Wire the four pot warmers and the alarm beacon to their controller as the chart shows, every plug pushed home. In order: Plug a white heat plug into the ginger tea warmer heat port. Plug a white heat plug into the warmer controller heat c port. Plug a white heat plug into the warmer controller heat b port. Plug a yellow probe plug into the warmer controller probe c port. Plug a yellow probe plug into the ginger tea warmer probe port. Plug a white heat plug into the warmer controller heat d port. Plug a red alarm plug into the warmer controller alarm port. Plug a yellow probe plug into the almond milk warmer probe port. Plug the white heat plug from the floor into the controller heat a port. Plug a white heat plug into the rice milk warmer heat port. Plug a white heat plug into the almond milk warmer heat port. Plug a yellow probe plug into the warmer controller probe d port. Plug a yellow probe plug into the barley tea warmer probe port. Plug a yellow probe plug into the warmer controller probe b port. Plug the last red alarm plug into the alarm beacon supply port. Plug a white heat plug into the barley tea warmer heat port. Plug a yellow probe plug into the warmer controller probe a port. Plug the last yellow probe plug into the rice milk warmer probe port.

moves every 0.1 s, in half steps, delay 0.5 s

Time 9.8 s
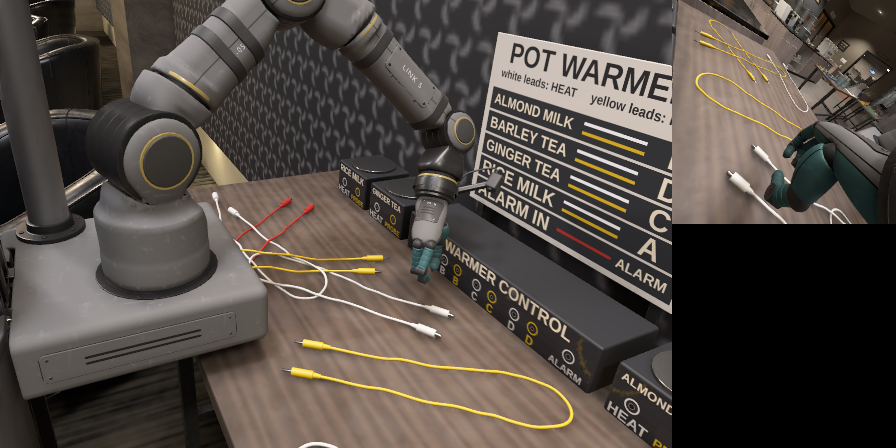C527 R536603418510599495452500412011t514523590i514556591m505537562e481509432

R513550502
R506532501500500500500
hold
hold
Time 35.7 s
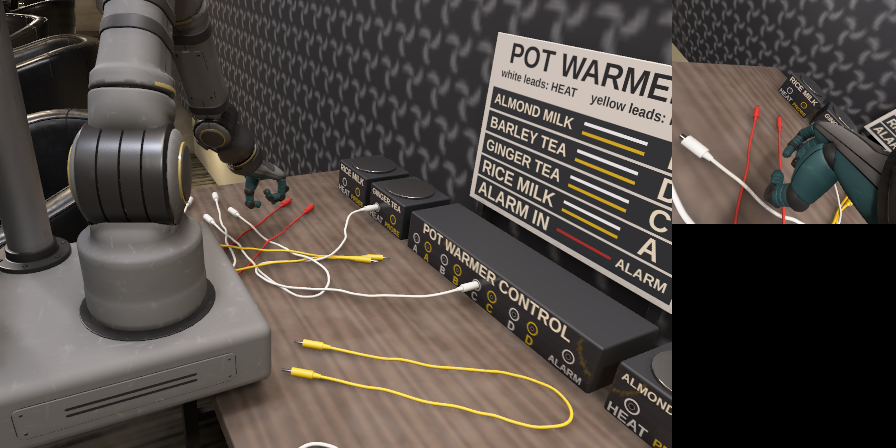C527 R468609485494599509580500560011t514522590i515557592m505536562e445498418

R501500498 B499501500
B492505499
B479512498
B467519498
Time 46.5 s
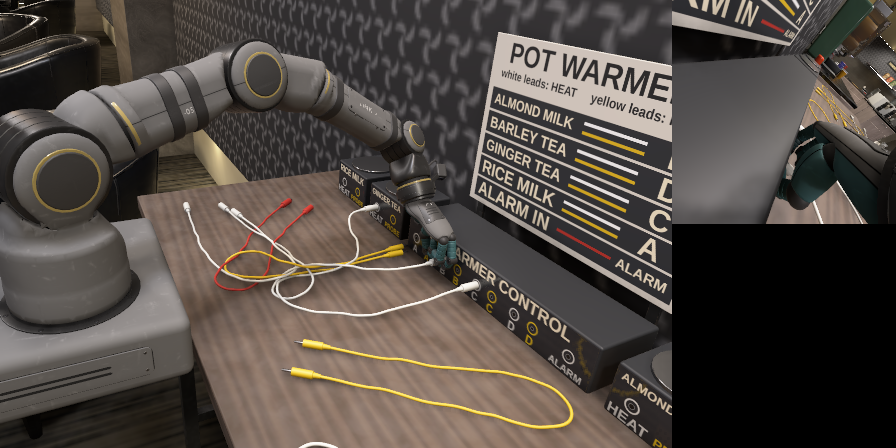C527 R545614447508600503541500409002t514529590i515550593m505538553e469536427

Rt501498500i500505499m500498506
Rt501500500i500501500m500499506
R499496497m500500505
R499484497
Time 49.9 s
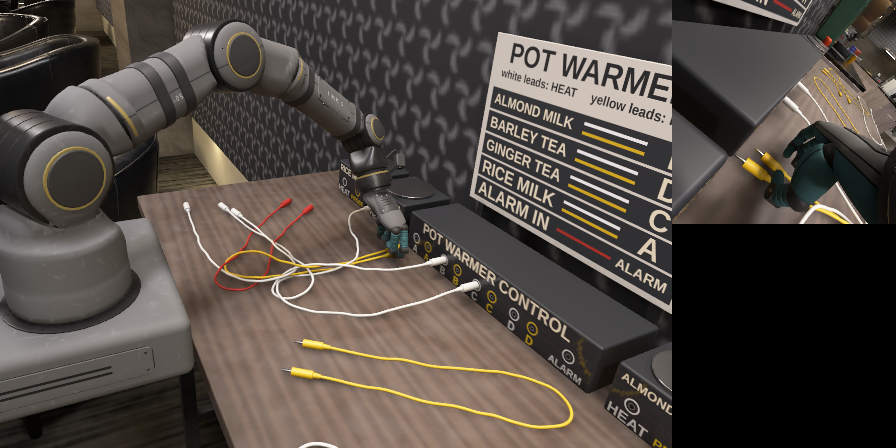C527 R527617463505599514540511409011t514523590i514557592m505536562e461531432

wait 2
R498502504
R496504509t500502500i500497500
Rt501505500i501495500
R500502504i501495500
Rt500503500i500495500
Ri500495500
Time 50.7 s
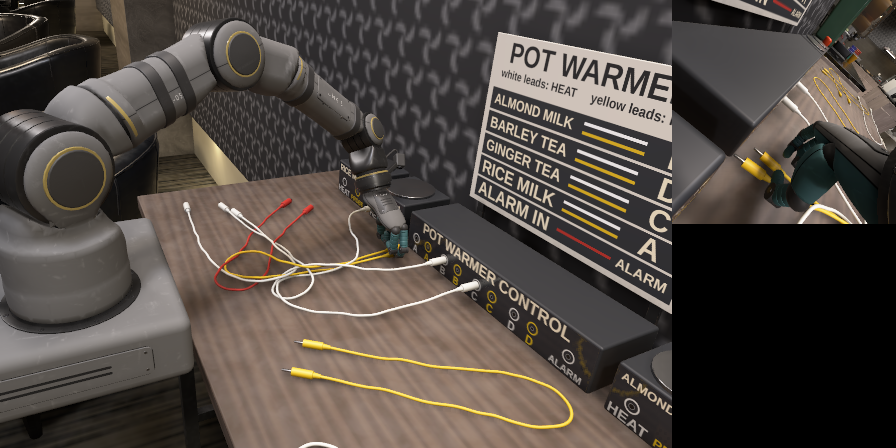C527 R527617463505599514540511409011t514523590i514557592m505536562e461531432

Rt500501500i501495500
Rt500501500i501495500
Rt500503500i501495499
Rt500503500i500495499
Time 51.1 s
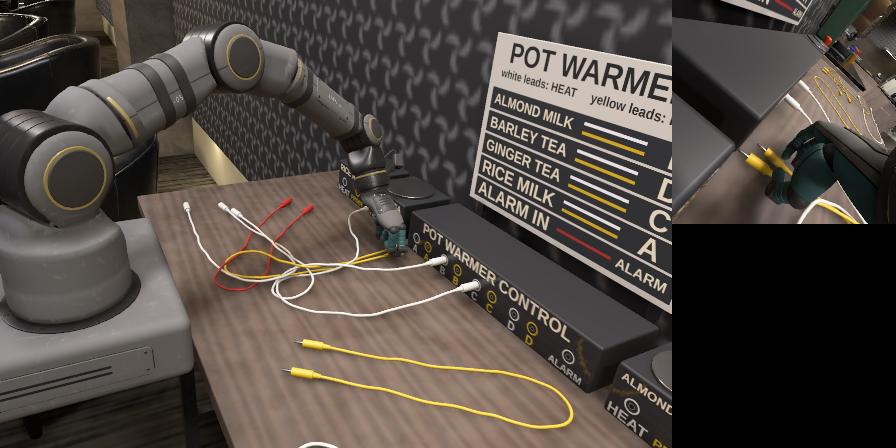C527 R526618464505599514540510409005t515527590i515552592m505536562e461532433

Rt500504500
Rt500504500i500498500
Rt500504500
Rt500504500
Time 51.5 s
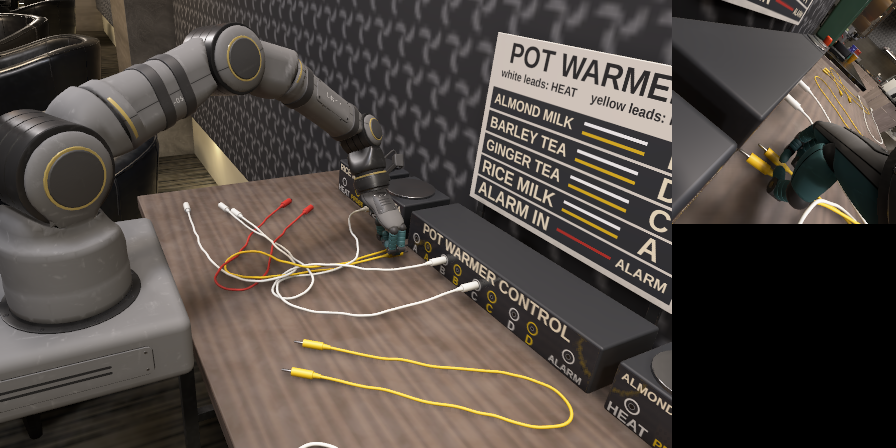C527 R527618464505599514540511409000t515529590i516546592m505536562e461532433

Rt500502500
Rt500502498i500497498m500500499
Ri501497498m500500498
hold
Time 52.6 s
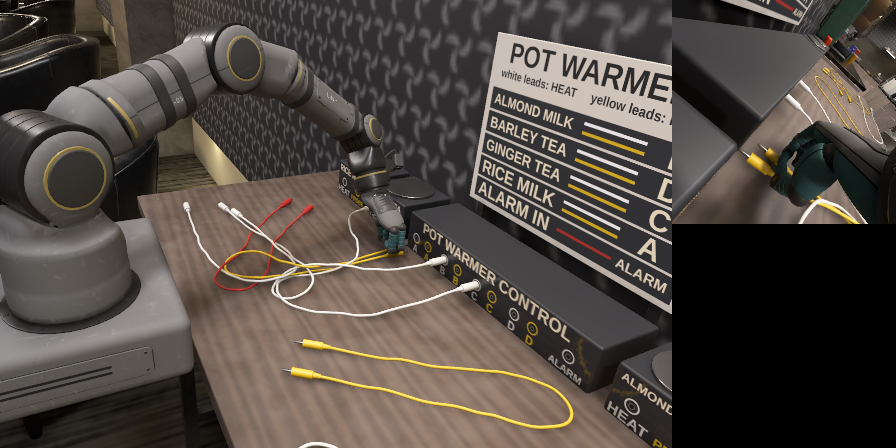C527 R527618464505599514540511409000t514532590i516545591m506536560e461532433

R501498498
R501488498
R501480498t500497500i500502500
Rt499492500i499508500
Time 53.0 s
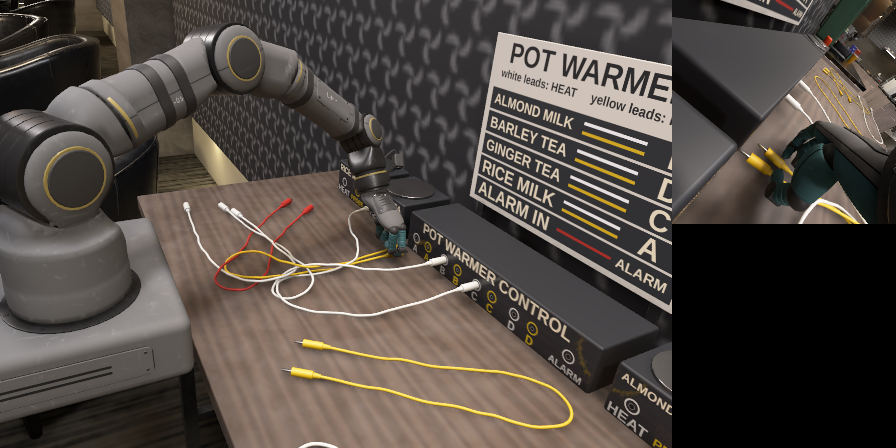C527 R527618464505599514540511409011t514523591i514556592m506536562e461532433

R499492497t498488501i499513500
Rt499486505i499516506
Rt499486507i499513508
hold
hold
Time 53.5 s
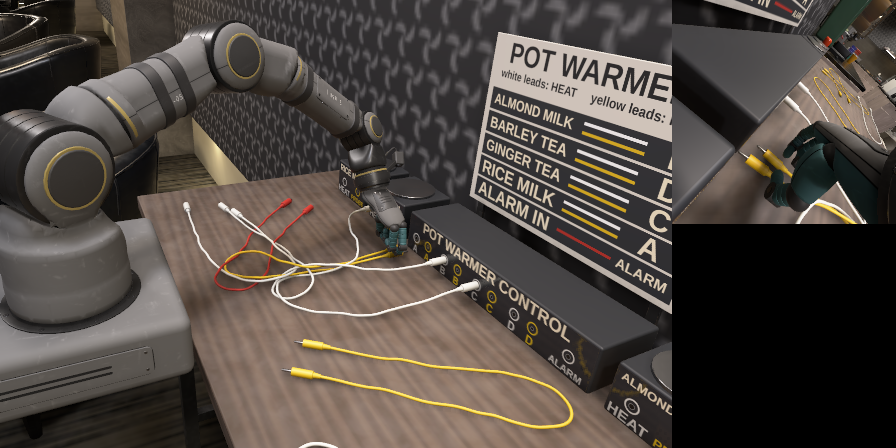C527 R527616464505599514540511409015t514520591i514559592m506536562e461530432

Rt500498501
R501498498
R501488498
R501476498
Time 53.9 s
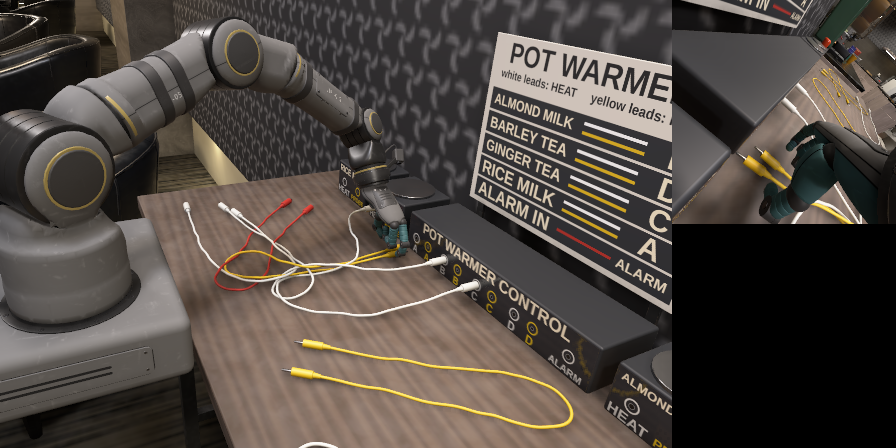C527 R526616464505599514540511409039t513504597i513576599m506536562e461530432

R501464498
R501460498t500502498i500497497
R500464500t500509492i500492492
R501474498t501512492i501489492
R501484498t501510494i501490495
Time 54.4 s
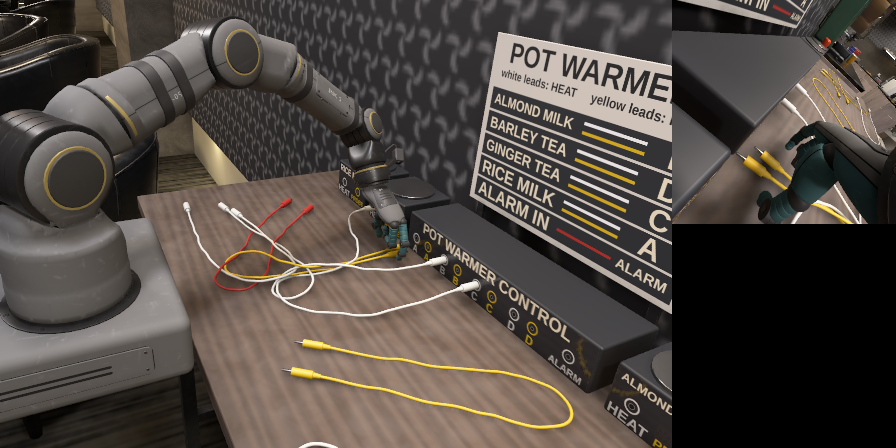C527 R526614464505599514540511409042t513502598i512577600m506536562e460529432

Rt501509498i501491499
Rt501509500i501495500
Rt500502500i501495500
Rt500504500i500495500
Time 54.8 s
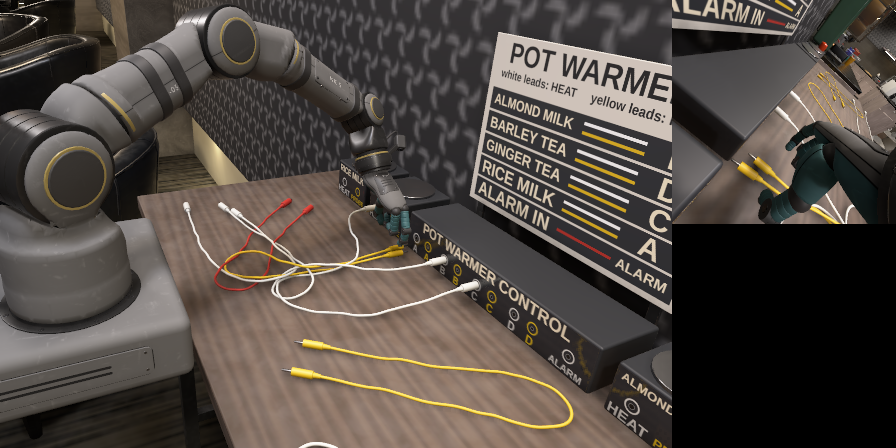C527 R526607464505599514540511409030t513510593i513568593m506536562e459526431

Rt499496499i500498499
Rt500501499i501495498m500500498
Rt500502500i500499500m500500501
Rm500500501
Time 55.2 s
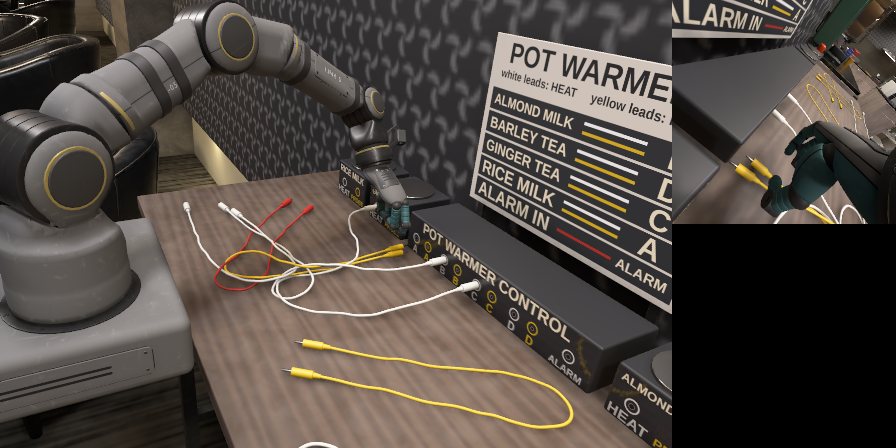C527 R526606464505599514540511409017t514519591i514561592m506536562e459525431

Rt501500500i500500501
Rt501501500i500501500
Ri500498499
Rt500504499i500496499m500500498
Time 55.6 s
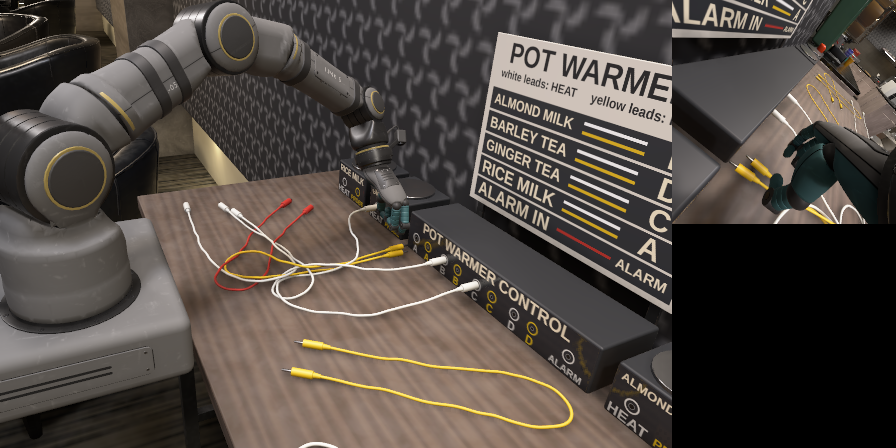C527 R526607464505599514540511409014t514520590i515555591m506536561e459525431

Rt500501500i500501500m499500500
Ri500502501
Rm500500501
hold
R501502498
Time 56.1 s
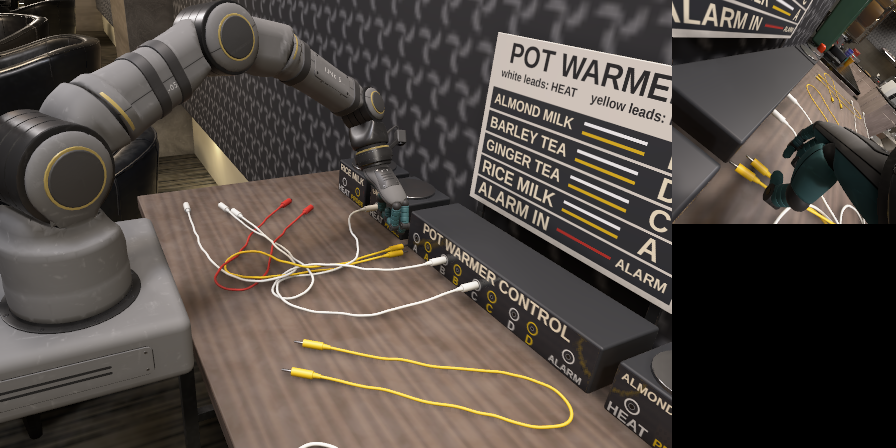C527 R526607464505599514540511409011t515522590i515555591m506536562e459525431

R503516495
R504534491501498498500
R505552489
R504558491
R503548495
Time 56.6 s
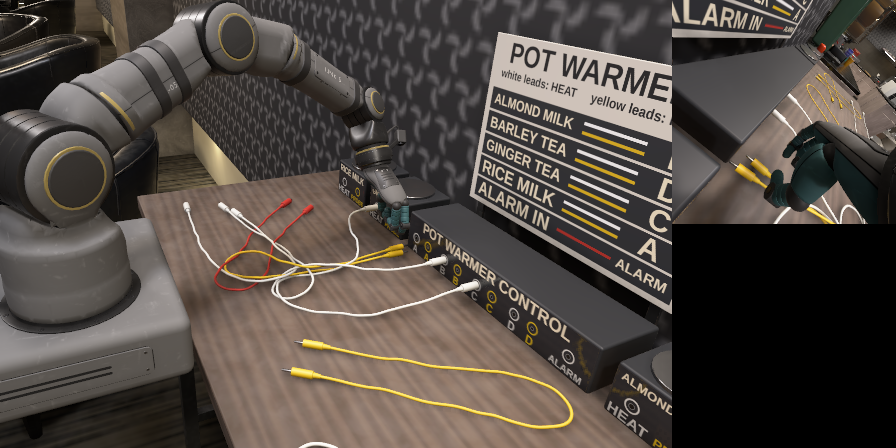C527 R526607464505599514540511409011t515523590i515556592m505536562e459525431

R502534496
R501520498
R501514498
hold
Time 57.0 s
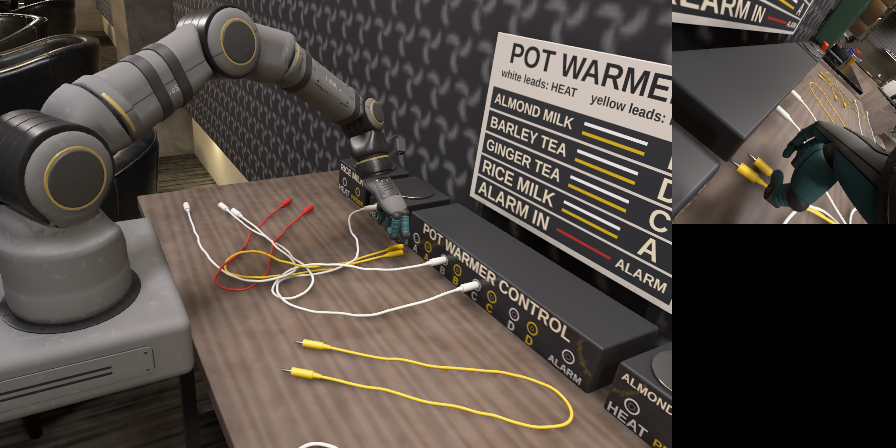C527 R527615463506599514541510409011t515523590i515556592m505536562e460529432

hold
hold
Rt500504501i500495500
hold
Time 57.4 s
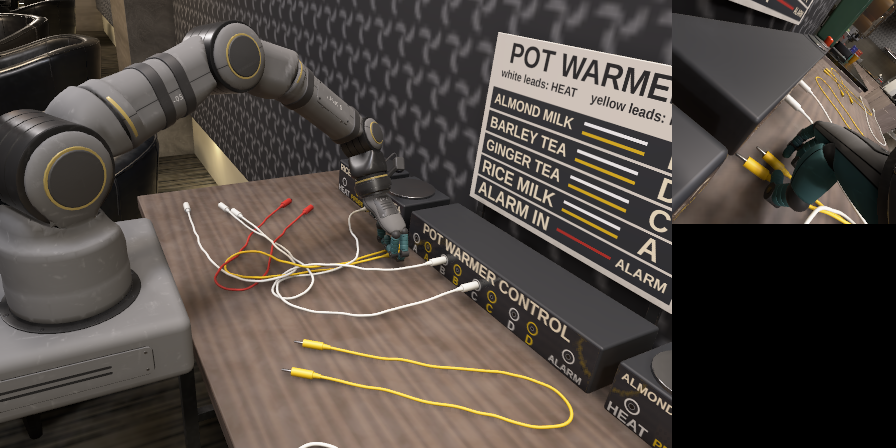C527 R527620462506599514541510409011t515523590i515556592m505536562e461532433

Ri500495500
Ri501495500
Rt500501501i501495500
Ri501495500
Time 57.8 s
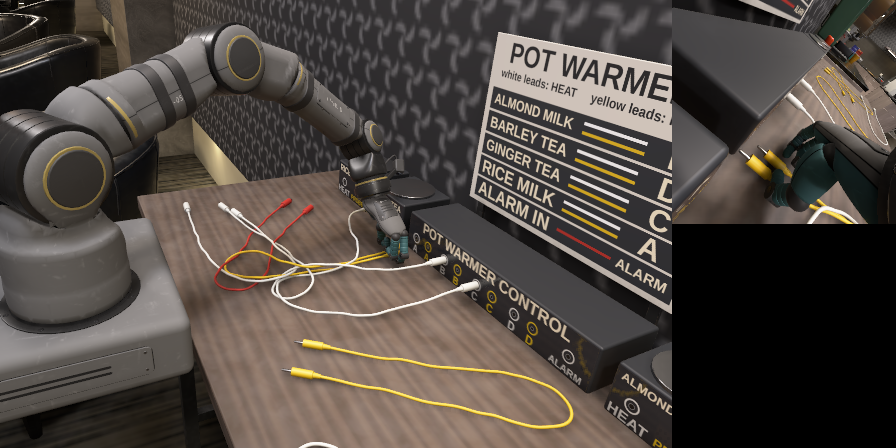C527 R527620462506599514541511410010t514524590i515556592m505536562e461532433

Rt500501501i500495500
Rt500499500i500499499
Rt500501499i500497498m500500499
Rt501504497i501495496m500500497
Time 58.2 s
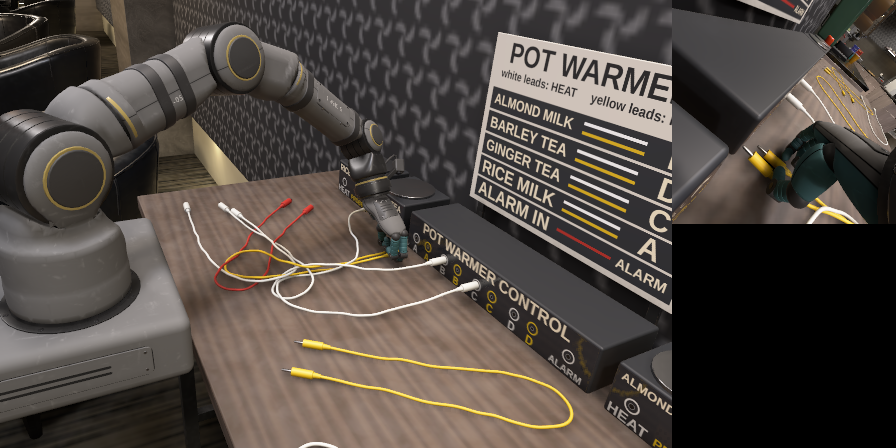C527 R527620462506599514541511410002t514528590i515549592m505536562e461532433

Rt501505498
Rt501506498i501493497m500500497
Rm500500497
hold
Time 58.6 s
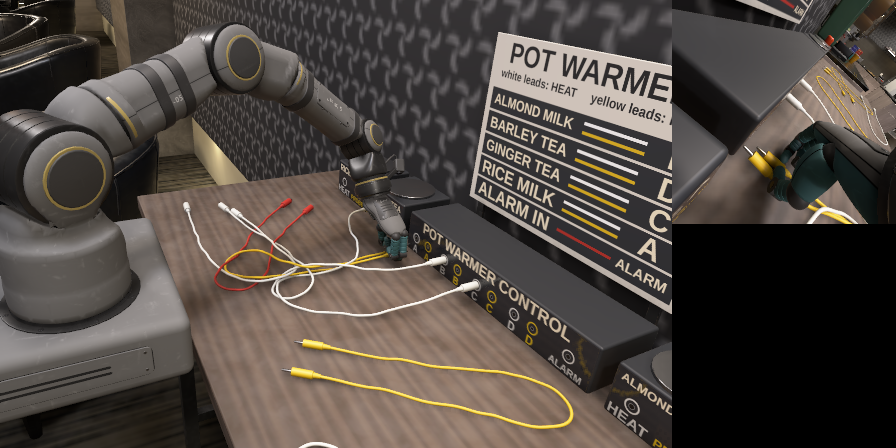C527 R527620462506599514541511410001t514528590i515547592m505536562e461532433

Rm500500497
hold
R501498498
R501492498m500500498
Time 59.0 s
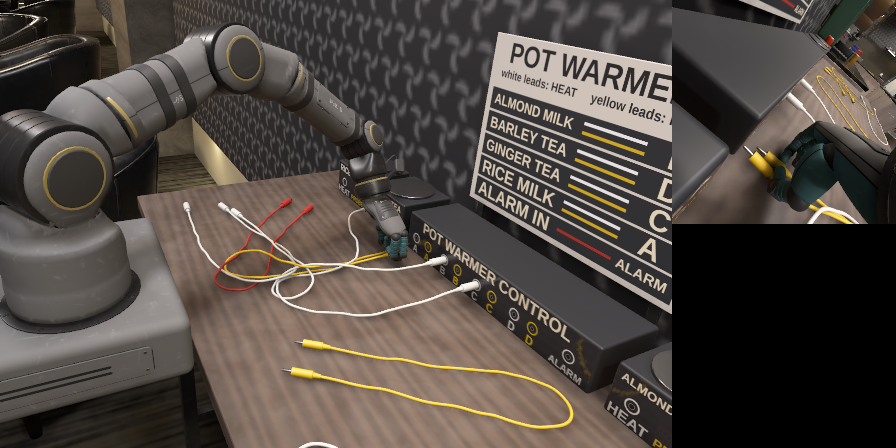C527 R527620462506599514541511410001t514528590i515547592m505536559e461532433

R496486505496500498500
R486482515495500497500t501505498i501496497m500500498
R471486533490502497500t501503499i501497498m500501499e487514514
R458492546487502496500t500503499m500501501e484530523
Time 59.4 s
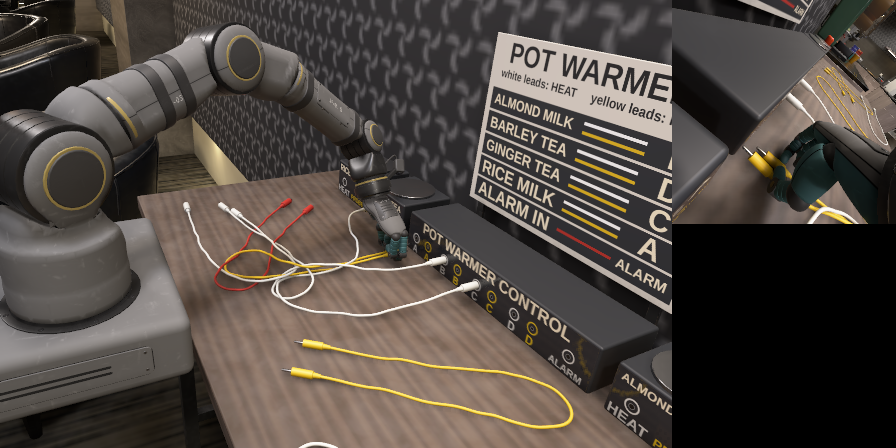C527 R527620462506599514541511410001t514528590i515547592m506537556e461532433

R458504546485502495500
R469516532m500500502
R486520515t500502499i500499499m500499500
R496512505498500499500t501500500i499500500m500500499
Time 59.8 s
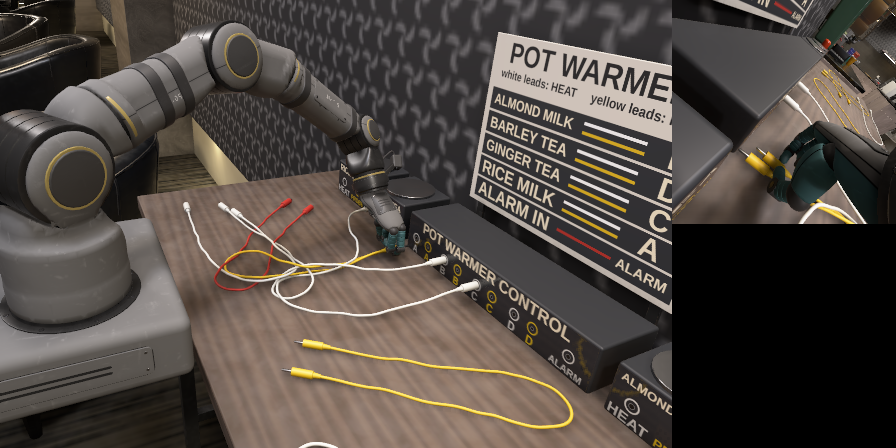C527 R524617466507599510541506409002t515527590i516546592m506537554e459532434

Rt501499500i500501500
Rt500498500i500502500
Rt500497500i500503500
R502500496t500496500i500503500
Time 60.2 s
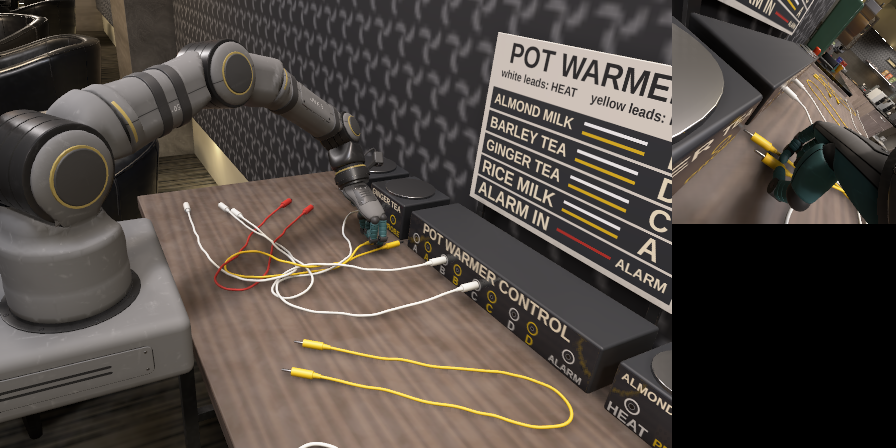C527 R519620472509599504540500409002t514527590i516547592m506537555e457539438

Rt500496500i499507500m500499503
Rt500499500m500500505
Rm500499506
Rm500500505
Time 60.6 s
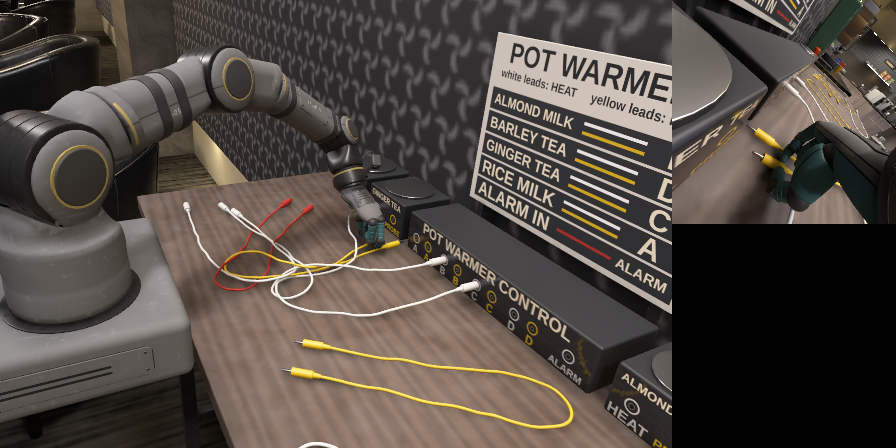C527 R519620472510599503540499409005t515525590i516549592m506537554e457540438

R502502501
R505506504
R505506504t500505500i500495499m500500501
R504504502
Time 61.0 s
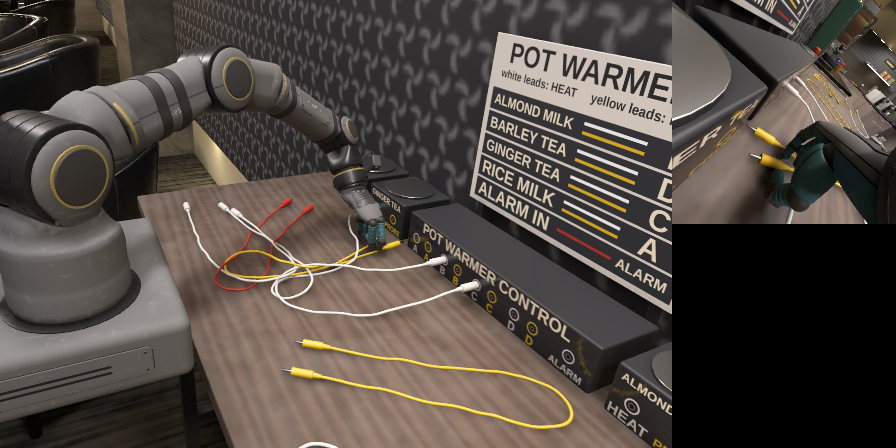C527 R519620471510599503540499409010t515523590i515555592m506537559e457540438

Ri501495500
Ri501495500
Ri501495500
Rt500497500i500499499
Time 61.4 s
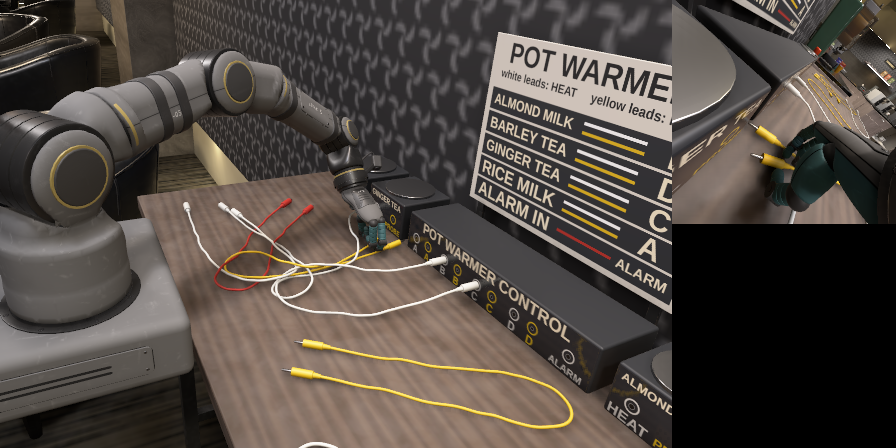C527 R519621472510599503540499409009t515524590i515555592m506537562e457542438

Rt500501499i500496498
Rt501504498i501494497m500500497
Rt501506497i501493497
hold
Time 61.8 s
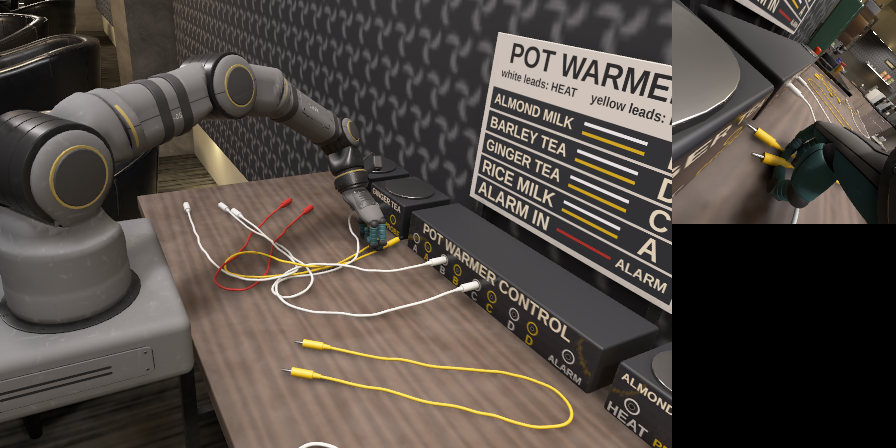C527 R520621472510599503540499409002t515528590i515550592m506536562e458542438

Rt500506498m500500497
hold
Rm500500497
Ri501494498m500500497
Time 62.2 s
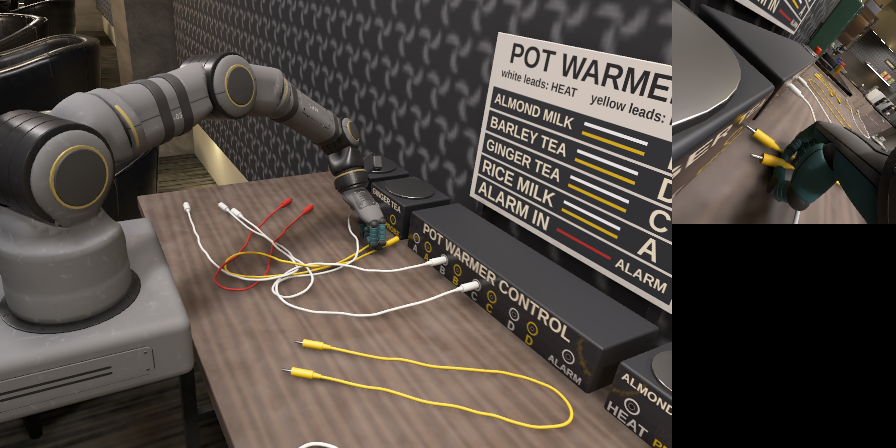C527 R520621472510599503540499409001t515528590i516547591m506537560e458542438

hold
hold
R501492498t501510495i502490495m500501499
R501482498t502516492i503485491
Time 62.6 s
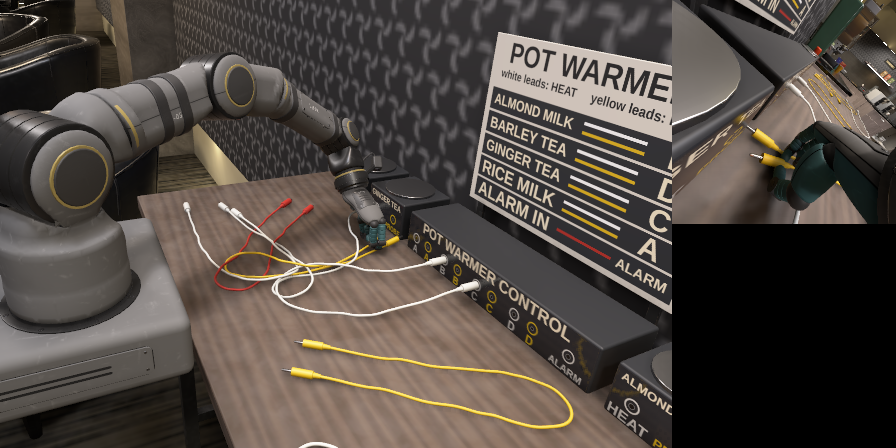C527 R520621472510599503540499409001t514529590i516547591m506537557e458542438

R500462496t502517491i503485490m500501499
R502442487502500501500
R511424454505498503500i503485490m500500499
R520418417509498504500
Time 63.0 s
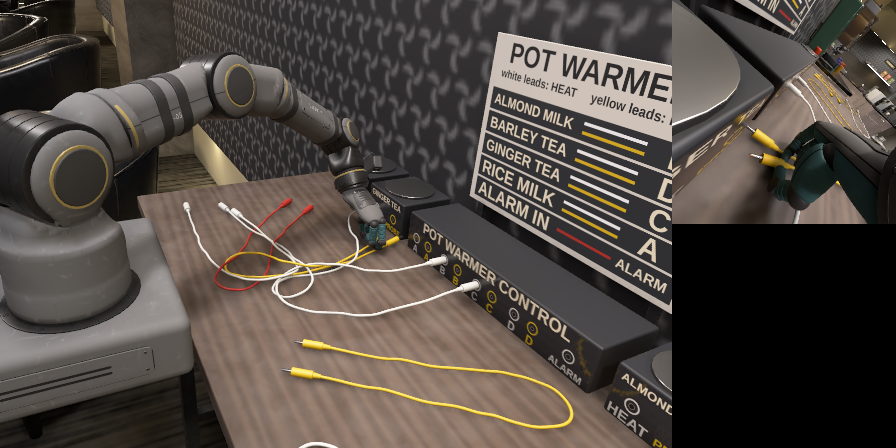C527 R520621472510599503540499409001t514529590i516547591m506537555e457542438

R532434384511498505500
R539456370511498505500
R545478362508498506500
R547488361506498505500
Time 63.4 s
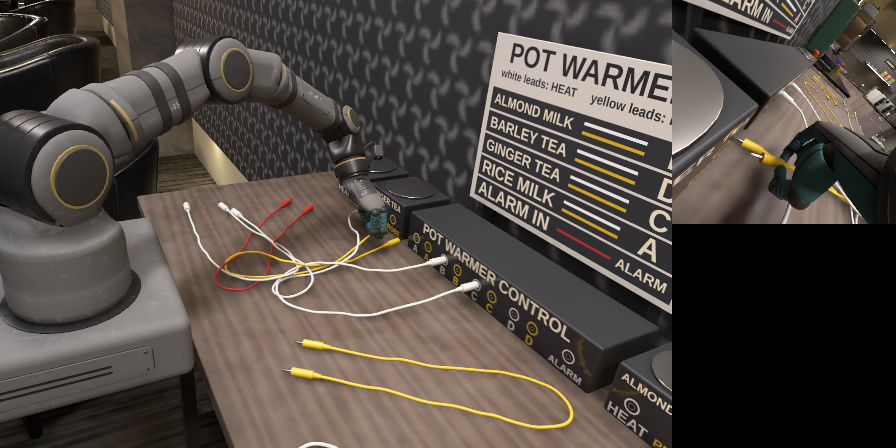C527 R521610468509599506541501409000t514530590i516546591m506538553e456532436

R548500359506500505500
R548510363507500503500
R548522370507500503500
R543532383507498503500
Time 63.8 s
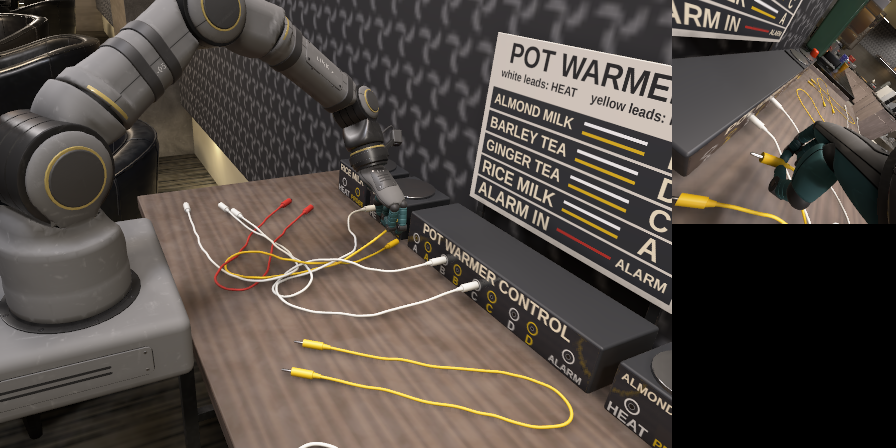C527 R527602447506599512542508410000t514529590i516546591m506538553e457513424

R532538416505498503500
R520534450504498502500
R508522479
hold
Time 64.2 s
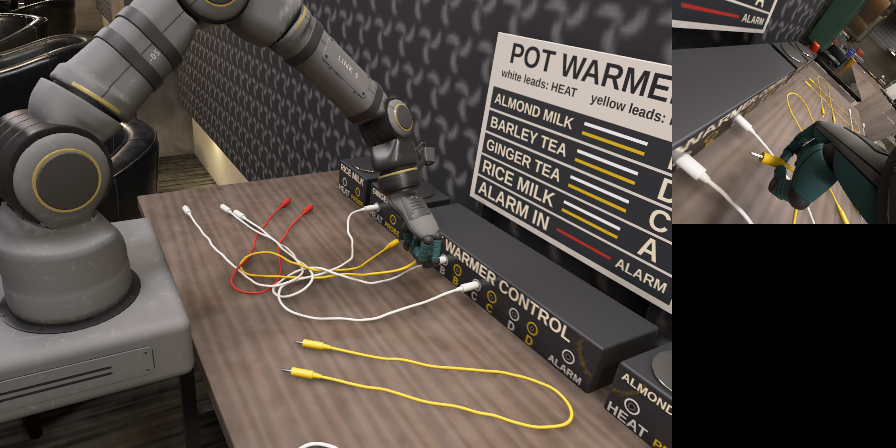C527 R536605420503598517543514411000t514529590i516546591m506538553e461508414

hold
hold
R482494491498500499500
R466492483493500497500
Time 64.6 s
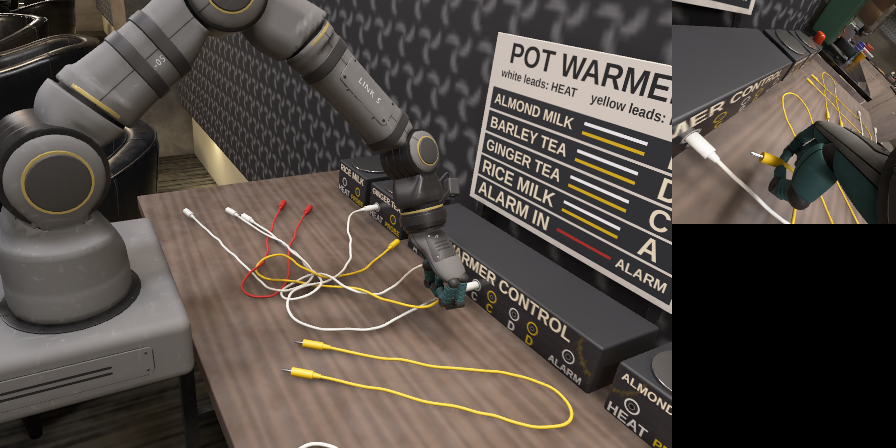C527 R540610411502598519543517411000t514529590i516546591m506538553e466510410

R468518484484500492500e481500526
R485550495477500487500e497536552
R499562502478500490500
R505548504486500493500t502513493i502489493
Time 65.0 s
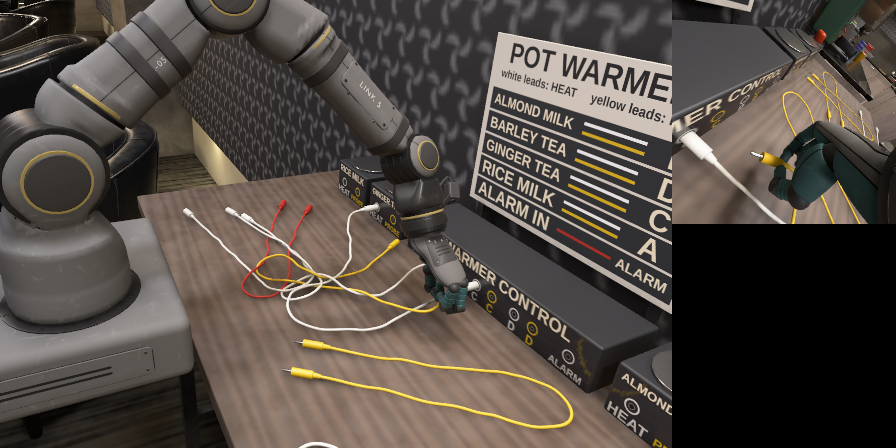C527 R538610410502598518543516411000t514529590i516546591m506538553e465510410

R502526501t501504498i501496498
R501510498t500499500i500501500
Rt500499500
Rt500498500i500501500
